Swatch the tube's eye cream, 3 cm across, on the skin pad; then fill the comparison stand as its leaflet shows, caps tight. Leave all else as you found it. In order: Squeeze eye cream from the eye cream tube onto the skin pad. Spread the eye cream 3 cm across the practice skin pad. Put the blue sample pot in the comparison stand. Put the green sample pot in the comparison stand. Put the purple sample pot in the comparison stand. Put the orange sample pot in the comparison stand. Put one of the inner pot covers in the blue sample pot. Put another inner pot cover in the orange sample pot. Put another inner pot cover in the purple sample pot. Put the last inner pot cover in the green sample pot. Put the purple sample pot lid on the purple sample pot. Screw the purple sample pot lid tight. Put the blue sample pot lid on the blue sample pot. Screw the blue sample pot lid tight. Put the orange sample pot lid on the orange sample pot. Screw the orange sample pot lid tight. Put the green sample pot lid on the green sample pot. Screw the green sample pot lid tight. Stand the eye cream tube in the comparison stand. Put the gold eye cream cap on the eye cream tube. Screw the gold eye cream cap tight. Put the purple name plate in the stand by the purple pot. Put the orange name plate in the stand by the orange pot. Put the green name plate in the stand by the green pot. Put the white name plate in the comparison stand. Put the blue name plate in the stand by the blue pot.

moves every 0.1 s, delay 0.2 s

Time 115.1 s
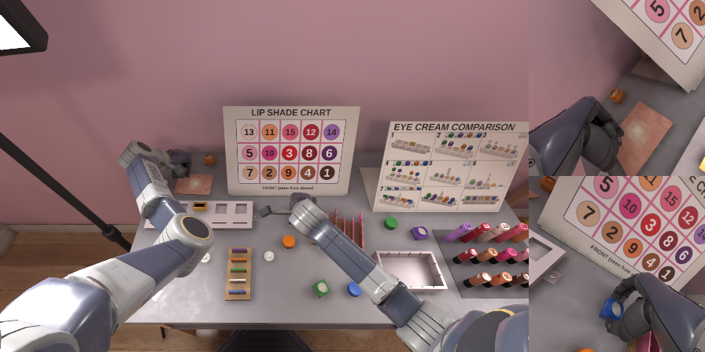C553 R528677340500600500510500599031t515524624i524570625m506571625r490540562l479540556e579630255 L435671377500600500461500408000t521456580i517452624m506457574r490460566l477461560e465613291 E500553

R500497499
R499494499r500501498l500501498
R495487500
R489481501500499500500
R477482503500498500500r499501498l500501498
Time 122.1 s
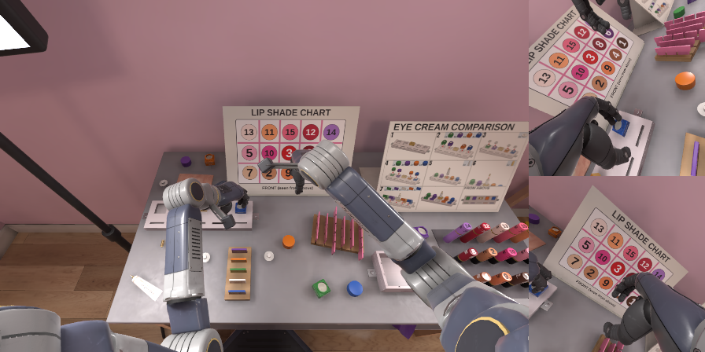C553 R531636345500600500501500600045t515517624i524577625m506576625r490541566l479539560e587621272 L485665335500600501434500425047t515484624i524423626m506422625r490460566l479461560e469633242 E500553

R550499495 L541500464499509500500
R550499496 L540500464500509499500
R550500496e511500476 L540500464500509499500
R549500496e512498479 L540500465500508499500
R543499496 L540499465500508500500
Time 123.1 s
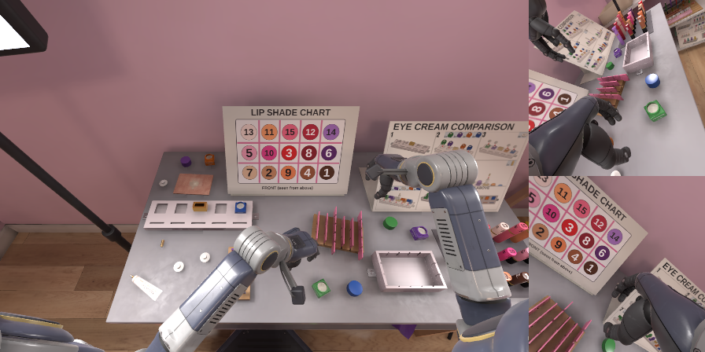C553 R580636342500600500500500600045t515517624i524577625m506576625r490541566l479539560e597622249 L530666298500600500414500450047t515484624i524423626m506422625r490460566l479461560e451635237 E500553

L519505482
R498499499 L510506489500502499500
L504504495
hold
L499500499
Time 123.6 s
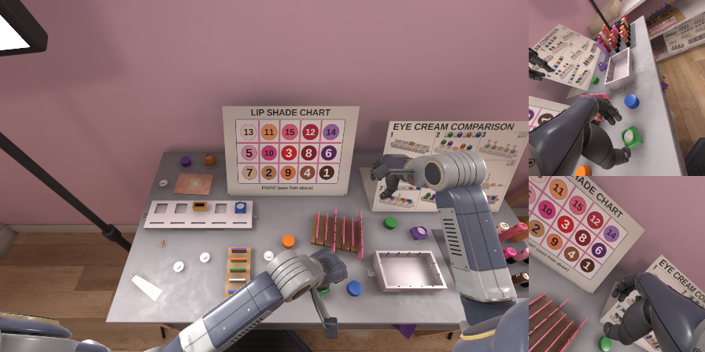C553 R581636342500600500500500600045t515517624i524577625m506576625r490541566l479539560e597622249 L542668287500600500411500455047t515484624i524423626m506422625r490460566l479461560e454635238 E500553

hold
hold
hold
R498499499
L498499500
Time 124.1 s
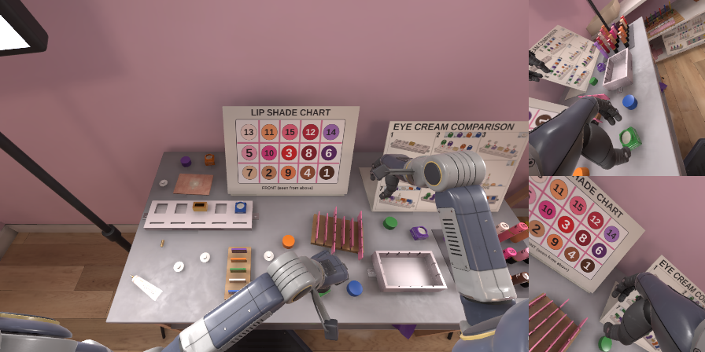C553 R581636342500600500500500600045t515517624i524577625m506576625r490541566l479539560e597622249 L543668287500600500410500455047t515484624i524423626m506422625r490460566l479461560e454635238 E500553

hold
L499499499
hold
hold
L499504499
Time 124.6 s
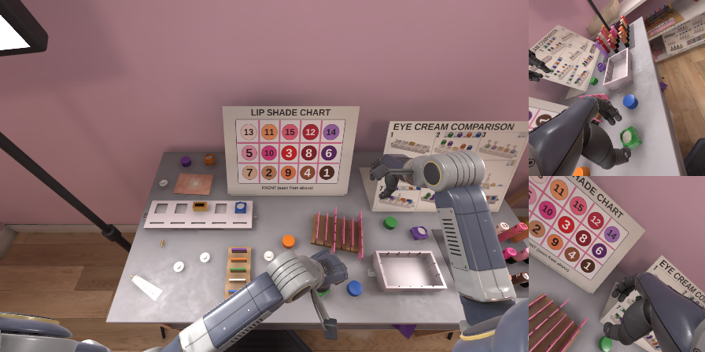C553 R581636342500600500500500600045t515517624i524577625m506576625r490541566l479539560e597622249 L542668287500600500410500455047t515484624i524423626m506422625r490460566l479461560e454635238 E500553

L499510499
L499515500
L499517500t500497500i500502500m500503500
L499514499500501500500t500496500m500502500r500500499l500500499
L499510499t500498500m500502500r500499500l501500500
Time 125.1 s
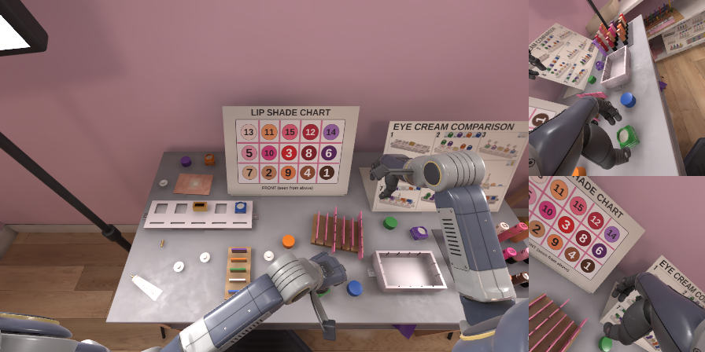C553 R581636342500600500500500600045t515517624i524577625m506576625r490541566l479539560e597622249 L542673287500600500410500455047t515484624i524423626m506422625r490460566l479461560e453635238 E500553

L499505499t500496500i500503500m500502500r500500499
L499501499t499500500i500501500m500501500r500500501
hold
Lt500496500i500506500m500505500
Li500506500
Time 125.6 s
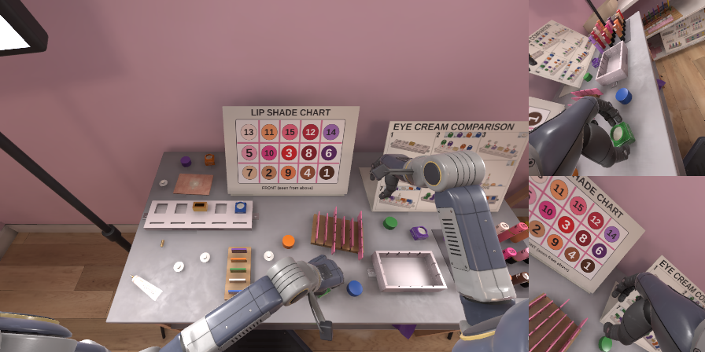C553 R581636342500600500500500600045t515517624i524577625m506576625r490541566l479539560e597622249 L542677287500600500410500456040t515480624i524426626m506425625r490460566l479461560e452635238 E500553

Lt500495500i500506500m500505500
Lt500501500i500501500m500505500
Lt500498500i500502500m500501500
Lt501492499i499504499m500502499r500500499l500500499
Lt501485497i499507498m500503498r500500497l500500497
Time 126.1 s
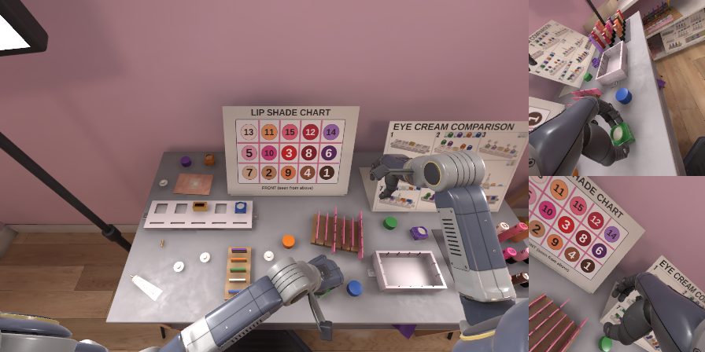C553 R581636342500600500500500600045t515517624i524577625m506576625r490541566l479539560e597622249 L542677287500600500410500456034t515479625i524430626m506431626r490460566l479461560e452635238 E500553

Lt501483496i499508498m500506498
Lt501485496r500500497
Lt501485496i499509498m500507498r500500497l501499497
hold
Lr500500497
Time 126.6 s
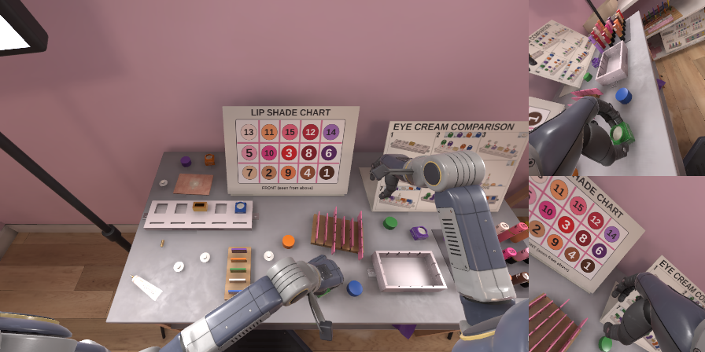C553 R581636342500600500500500600045t515517624i524577625m506576625r490541566l479539560e597622249 L542677287500600500410500456031t515477624i524431626m506430625r490460563l479461557e452635238 E500553

Lr500500497l500500498
L499498499
L499496499t502485497r500499497l500500498
L498489500500499500500
L495480502500497500500
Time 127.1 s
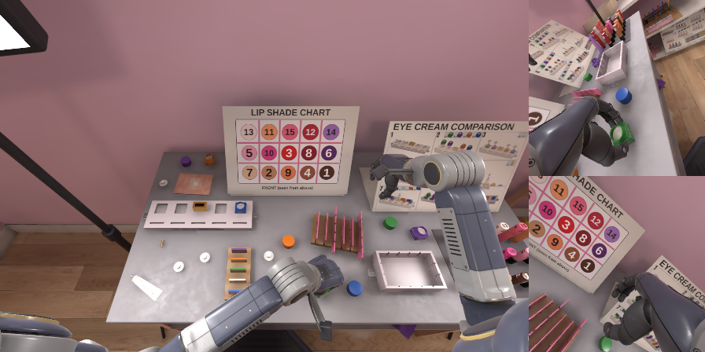C553 R581636342500600500500500600045t515517624i524577625m506576625r490541566l479539560e597622249 L542677287500600500410500456031t515477624i524431626m507430625r490460559l479460553e452635238 E500553

L486474506500496500500r499499499l500499499
L475472511500494500500
L464476516500492500500
L457484520500491500500r500499499l500499499
L453491522500489500500
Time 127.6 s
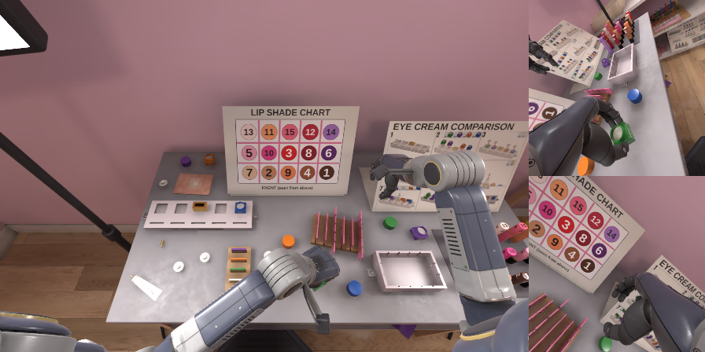C553 R581636342500600500500500600045t515517624i524577625m506576625r490541566l479539560e597622249 L532664292500600500415500448031t515477624i524431626m507430625r490458557l478459552e448635238 E500553

L451496523500488500500
L451499523500488501500
L451500523500487501500
L452500523500486500500
L452500523500486500500
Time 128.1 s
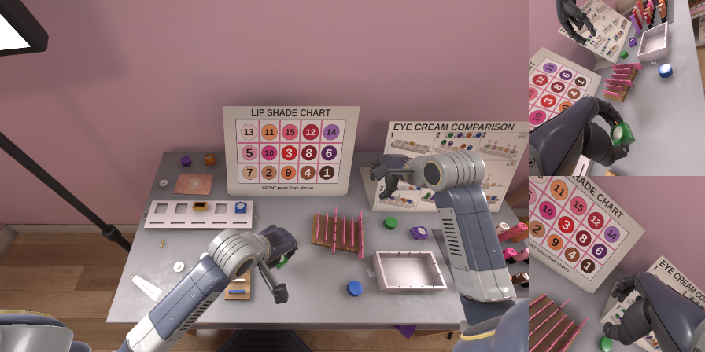C553 R581636342500600500500500600045t515517624i524577625m506576625r490541566l479539560e597622249 L508662304500600500427500432031t515477624i524431626m507430625r490458556l478458551e435633234 E500553

L451499523500486500500
L451499523501486500500
L452500523501485501500
L451500523500485501500
L451500523500485500500e515503501
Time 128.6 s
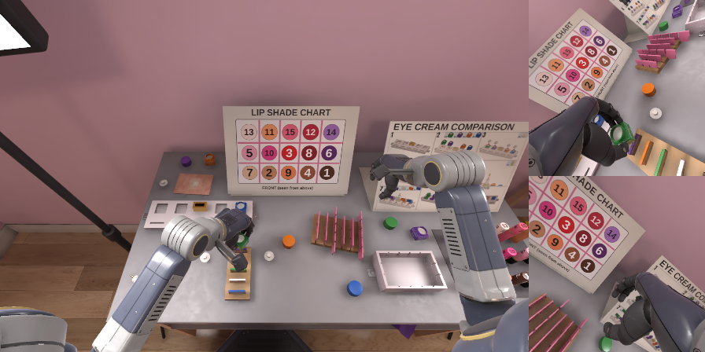C553 R581636342500600500500500600045t515517624i524577625m506576625r490541566l479539560e598622249 L482661317501600500448501414031t515477624i524431626m507430625r490458556l478458551e433632229 E500553

L452499523500486500500e521505506
L452499523500486501500
L452499524501486501500
L452500523501487500500
L452500522500488500500
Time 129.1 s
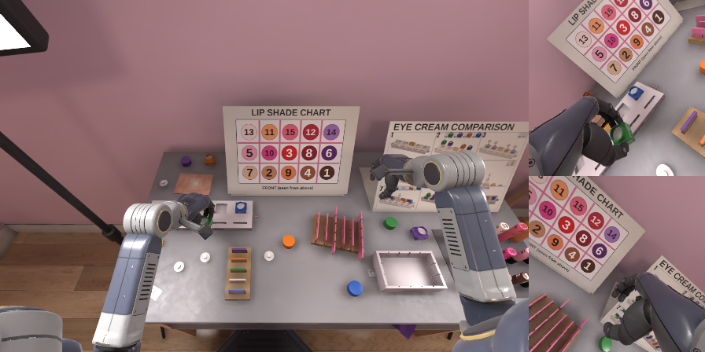C553 R581636342500600500500500600045t515517624i524577625m506576625r490541566l479539560e598622249 L455662330500600500474500403031t515477624i524431626m507430625r490458556l478458551e450635234 E500553

L453500523500489501500
L452501524500490501500
L454503522500491501500
R498499498 L460505518501493501500
L472509513501495502500
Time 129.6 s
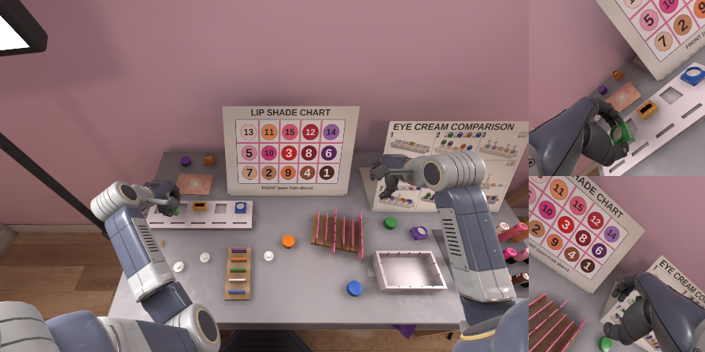C553 R581636342500600500500500600045t515517624i524577625m506576625r490541566l479539560e597622249 L428663343501600500495500400031t515477624i524431626m507430625r490458556l478458551e470629262 E500553

L486512506500497502500
L495510502500498501500
hold
hold
hold
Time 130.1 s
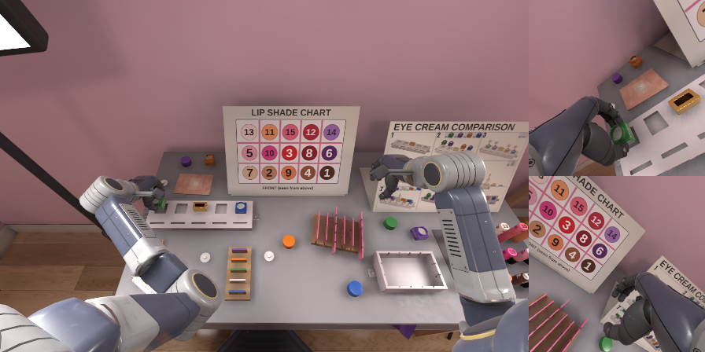C553 R581636341500600500500500600045t515517624i524577625m506576625r490541566l479539560e597622249 L418668348500600499502499400031t515477624i524431626m507430625r490458556l478458551e469627268 E500553

hold
L499500499
L499502499501501500500
L500504499
L499505499500501500500
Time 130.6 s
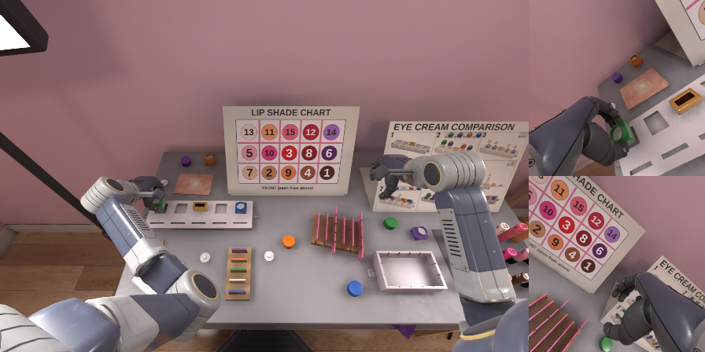C553 R581636341500600500500500600045t515517624i524577625m506576625r490541566l479539560e597622249 L418668348500600500502500400031t515477624i524431626m507430625r490458556l478458551e469628268 E500553

L500505499
L500505499e502498502
L500505499
L500504500
L500504499
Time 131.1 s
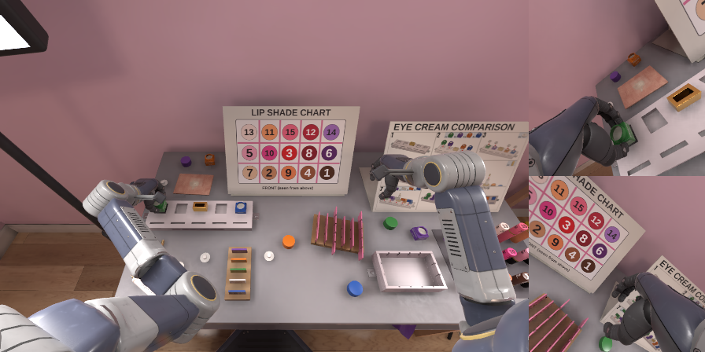C553 R581636341500600500500500600045t515517624i524577625m506576625r490541566l479539560e597622249 L418671348500600500501500400031t515477624i524431626m507430625r490458556l478458551e469628268 E500553

L499504499
L500505499
L500505499
L500504499
L499502499
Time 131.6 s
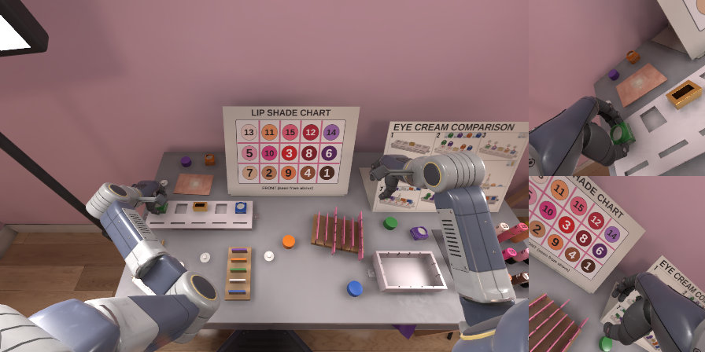C553 R581636341500600500500500600045t515517624i524577625m506576625r490541566l479539560e597622249 L418674348500600500501500400031t515477624i524431626m507430625r490458556l478458551e468628267 E500553

hold
hold
hold
hold
hold
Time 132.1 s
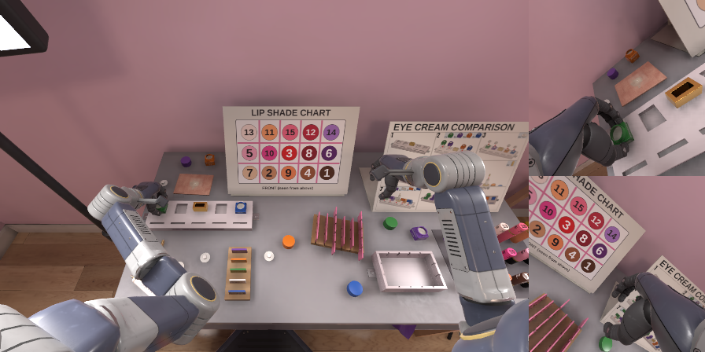C553 R581636341500600500500500600045t515517624i524577625m506576625r490541566l479539560e597622249 L418675348500600500501500400031t515477624i524431626m507430625r490458556l478458551e468628267 E500553

L501499499
hold
hold
Lt502486497i500508498m499507498r500499500
L500499499500499500500t501494499i500504499m500503499
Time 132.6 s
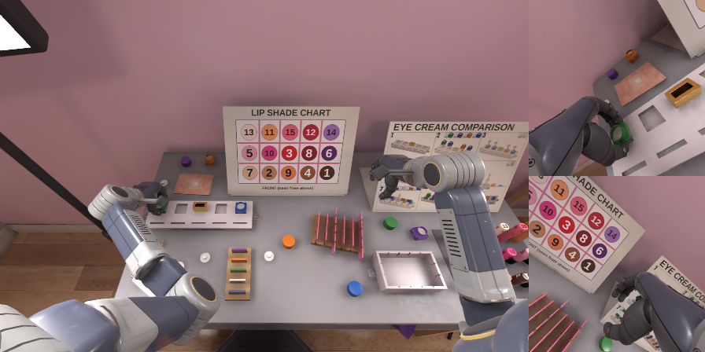C553 R581636341500600500500500600045t515517624i524577625m506576625r490541566l479539560e597622249 L418675348500600500501500400031t515477624i524431626m507430625r490458556l478458551e468628267 E500553

Lt500501500i500499500m500499500r500501500
L500499499500501500500t500502500i499498500m500498500r500501500
L500497499t500503500i499497500m500497500
L500494499t500503500i500496500m500496500
L499491499t500505500i500494500m500495500r500501502l500501501
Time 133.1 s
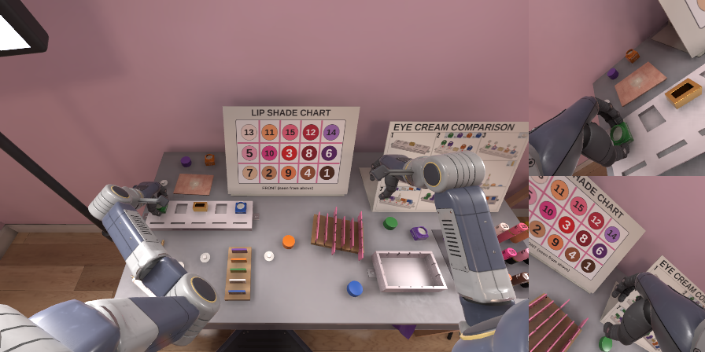C553 R581636341500600500500500600045t515517624i524577625m506576625r490541566l479539560e597622249 L418675348500600500501500400035t515479624i524429626m506429625r490458556l478458551e468628267 E500553

L500488499t500503500r500501506l501502505
L502484499r500501506l500501504
L505480499l500501503
L511475499r500500502l500500502
L518472499r500500502e510497501
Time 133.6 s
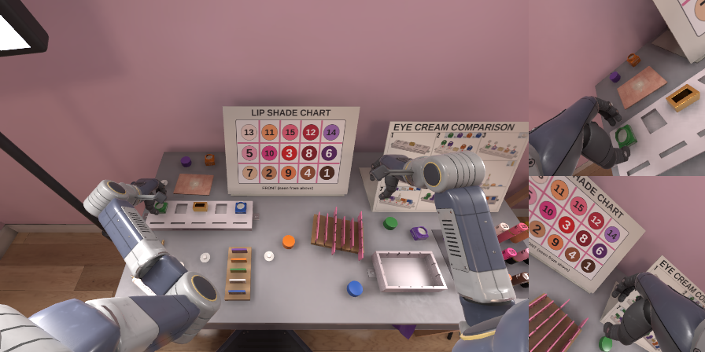C553 R581636341500600500500500600045t515517624i524577625m506576625r490541566l479539560e597622249 L419668348500600500501500400045t515483624i524423626m506424625r490459562l478460555e469628267 E500553

L526475499r500500502e513498496
L533482499r500500502l500500502
L532490499r500500502
L527496499
L520499499l501500501
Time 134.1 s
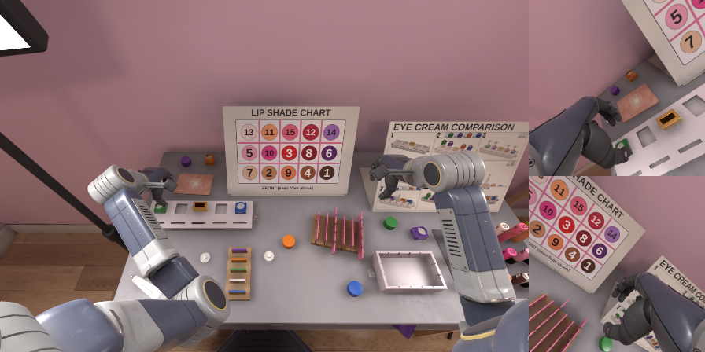C553 R581636341500600500500500600045t515517624i524577625m506576625r490541566l479539560e597622249 L432656348500600500501500400045t515483624i524423626m506423625r490459564l478460557e474628263 E500553

L513500499
L506500499
Ll500501501
hold
hold
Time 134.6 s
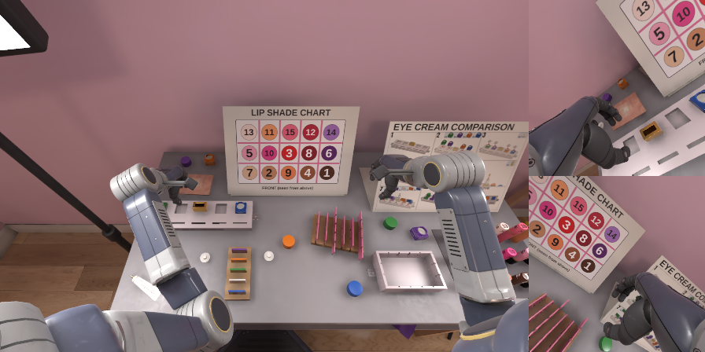C553 R581636342500600500500500600045t515517624i524577625m506576625r490541566l479539560e597622249 L441656348500600500501500400045t515483624i524423626m506423625r490459566l479460559e475628259 E500553

B502504500
B508514500
B516528500
B522538499
L494503502 B525542499
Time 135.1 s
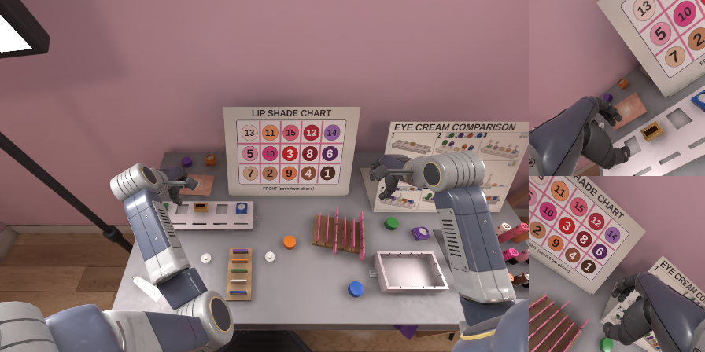C553 R580636342500600501500499600045t515517624i524577625m506576625r490541566l479539560e593622252 L439655349499600500501500400045t515483624i524423626m506423625r490459566l479461559e471628262 E500553

B523540500
B517531500
B509516500
hold
hold
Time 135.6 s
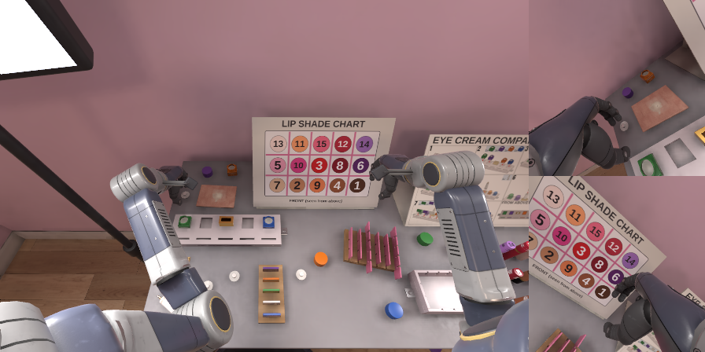C553 R582636341501600500500500600045t515517624i524577625m506576625r490541566l479539560e600622247 L442657347501600499501499400045t515483624i524423626m506423625r490459566l479461559e478628257 E500553

hold
hold
hold
hold
hold
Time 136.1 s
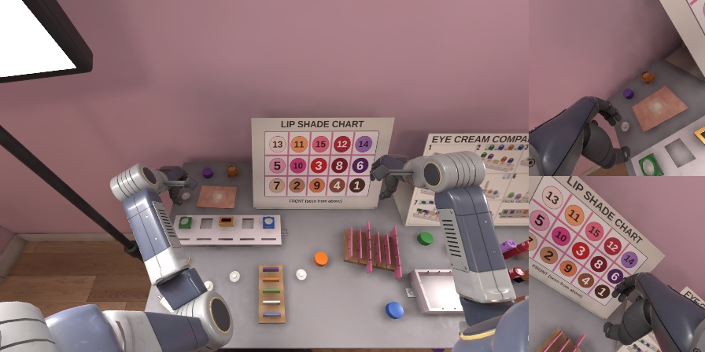C553 R580636342500600500500500600045t515517624i524577625m506576625r490541566l479539560e597622249 L440656348500600500501500400045t515483624i524423626m506423625r490459566l479461559e475628260 E500553

hold
hold
R501500499t500499500i500501500m500501500 L499500498
R505502497 L496500492
R512505494 L492500484
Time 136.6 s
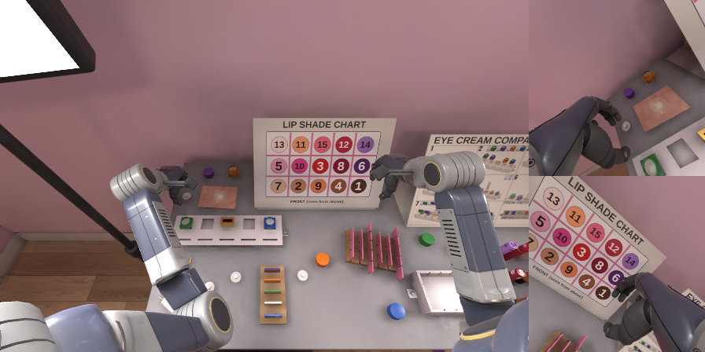C553 R581636342500600500500500600045t515517624i524577625m506576625r490541566l479539560e597622249 L441656348500600500501500400045t515483624i524423626m506423625r490459566l479461559e475629259 E500553

R521510489m500501500 L489500473500501500500
R527513487500499500500 L487499465
R527512487 L486499465500502500500
R525511489500499500500 L487500470
R523511490e499500488 L487500473500501499500
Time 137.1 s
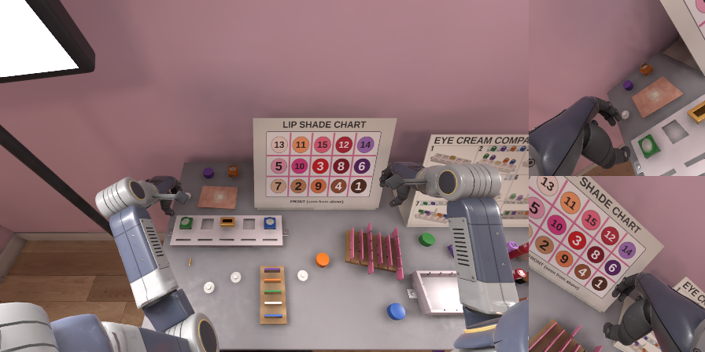C553 R591641337500600500499500600047t515516624i524577625m506578625r490541566l479539560e594625241 L436656335499600500500500400045t515483624i524423626m506423625r490459566l479461559e464634244 E500553

R527513488500499500500e499500487 L484499469500502499500e430495449
R535516484500498500500e498500486 L479500459500502500500e436483442
R541519482e500499486 L476502451500502499500e455476441
R544519481500499499500e499500491 L472501452500503499500e473474448
R544520481500498499500e493504500 L466500458500504500500e485476459
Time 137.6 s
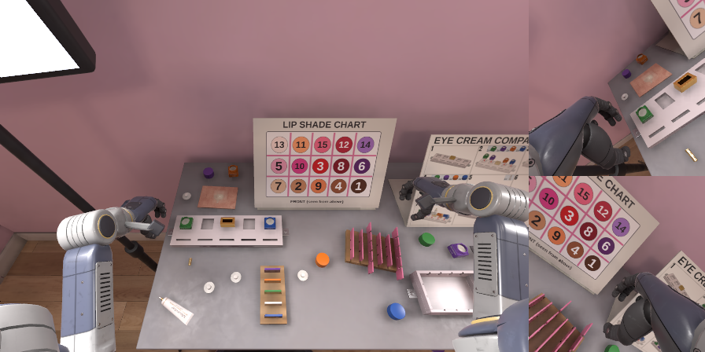C553 R608649330500600500496500600047t515516624i524577625m506578625r490541566l479539560e594625234 L427656317499600500496500400045t515483624i524423626m506423625r490459566l479461559e433628215 E500553

R543521482500498500500e494503504 L461500464500504500500e490479469
R542521483500498500500 L456501470499503499500e490483479
R542520482500498500500 L452501476499503500500e486486489
R540518483 L449501483500503500500e480489498
R534516485500499499500 L447501493500503500500
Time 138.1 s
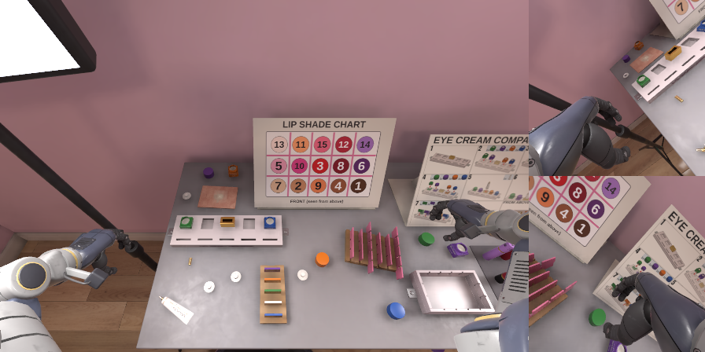C553 R632661321500600500493500600047t515516624i524577625m506578625r490541566l479539560e595624234 L406656297500600500490500401045t515483624i524423626m506423625r490459566l479461559e426617200 E500553

R527512488 L449502505500503500500
R518508492 L452504519500503500500
R511505495 L457506531500503500500e463493534
L465506539e466493539
R501500499 L473506541500502501500e470491538
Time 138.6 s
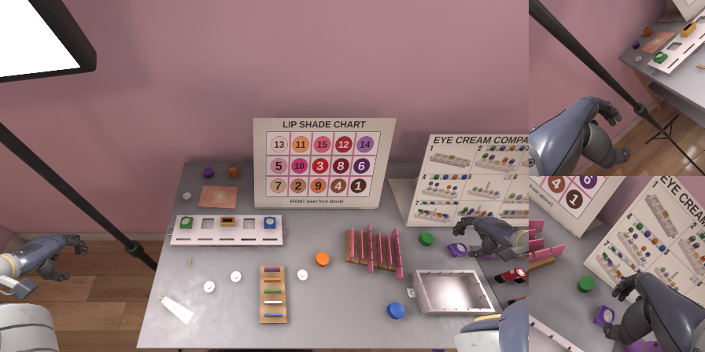C553 R648668315500600500492500600047t515516624i524577625m506578625r490541566l479539560e600621235 L378657299501600500483500401045t515483624i524423626m506423625r490459566l479461559e407612211 E500553

L478504537
L483503529501501501500
L488503520
L493502511
L497501504
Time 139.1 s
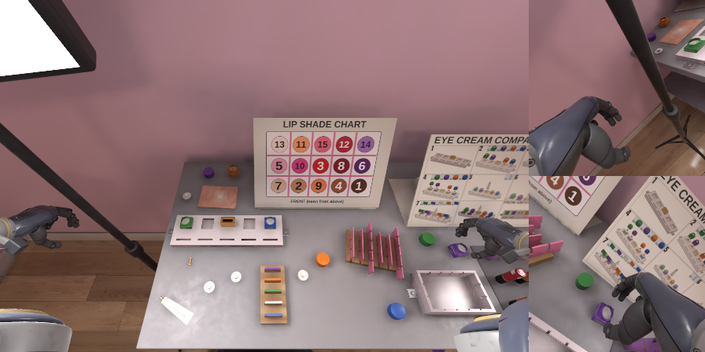C553 R648668314500600500492500600047t515516624i524577625m506578625r490541566l479539560e600621234 L365659319501600500480500402045t515483624i524423626m506423625r490459566l479461559e394607228 E500553

hold
hold
hold
hold
R500500500
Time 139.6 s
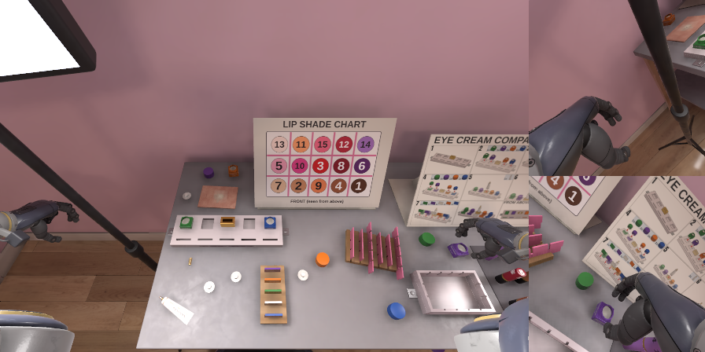C553 R648668314500600500492500600047t515516624i524577625m506578625r490541566l479539560e600621234 L364660321500600500480500402045t515483624i524423626m506423625r490459566l479461559e394607229 E500553

R501500500
hold
hold
hold
R500505499500499500500
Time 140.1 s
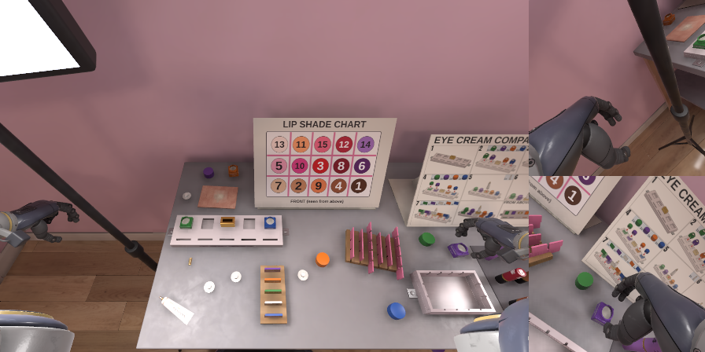C553 R649669315500600500492500600047t515516624i524577625m506578625r490541566l479539560e600620234 L364660321500600500480500402045t515483624i524423626m506423625r490459566l479461559e394607229 E500553

R499510499500497500500
R499514499
R500516499501498500500t500502500i500498500m500497500
R500515499t500505500m500498500l500500499
R500511499500500500500t500502500m500498500l500501500 L500499499
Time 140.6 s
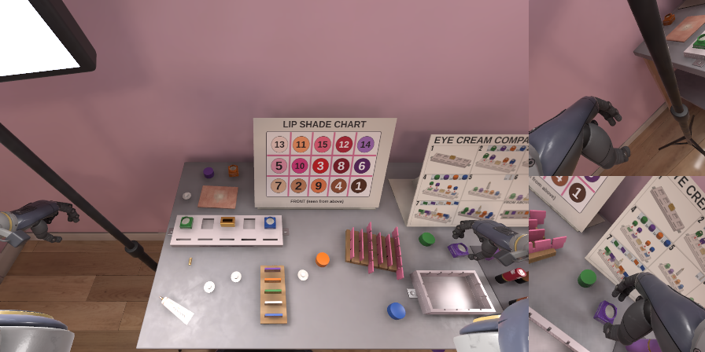C553 R648673314500600500489500599047t515516624i524577625m506578625r490541566l479539560e600621236 L364660321500600500480500402045t515483624i524423626m506423625r490459566l479461559e394607229 E500553

R500505499t500505500i500498500m500498500
R500501499t500499500i500499500m500499500l500500501
hold
Rt500504500i500495500m500496500
Rt500505500
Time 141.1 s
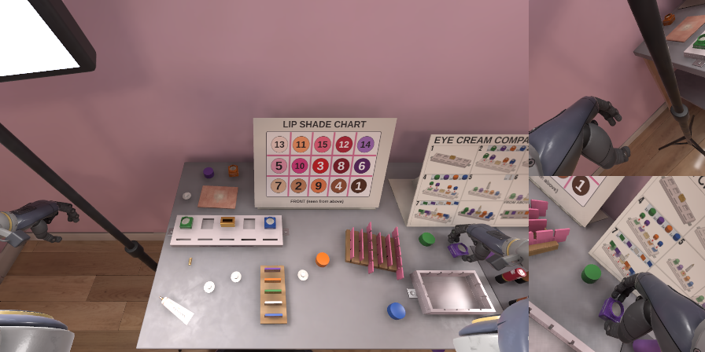C553 R648678315500600500488500599040t515520624i524575625m506575625r490541566l479539560e600621236 L364660321500600500480500402045t515483624i524423626m506423625r490459566l479461559e394607229 E500553

Ri500495500m500496500
Rt500499500i500499500m500495500
Rt500503500i500498500m500499500l500500499
Rt501510498i499496499m500497499r500500498l500500498
Rt501516496i499493498m500496498r500500497l501500497
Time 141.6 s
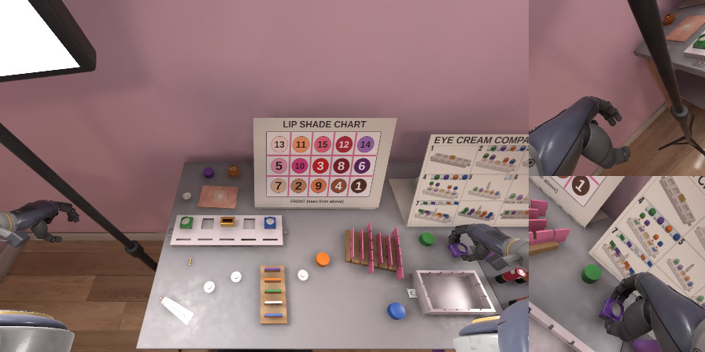C553 R648677315500600500488500599034t515521625i524571626m506570625r490541566l479539560e600621236 L364660321500600500480500402045t515483624i524423626m506423625r490459566l479461559e394606229 E500553

Rt501515496m500495498
Rt501515497i499492498m500493498r500500497l501501497
Rt501514497r500500497
Rl500500498
Rr500500497l500500498
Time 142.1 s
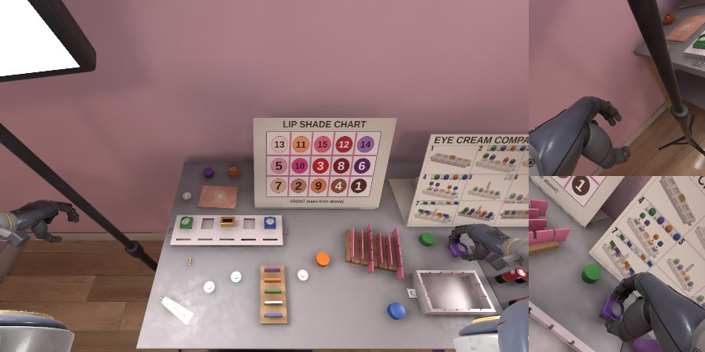C553 R648678314500600500488500599031t515524624i524570625m507571625r490541562l479540556e600621236 L364660321500600500480500402045t515483624i524423626m506423625r490459566l479461559e394607229 E500553

hold
R500498499r500501497l500501498
R500496499
R500489499r500501498l500501498
R500480499
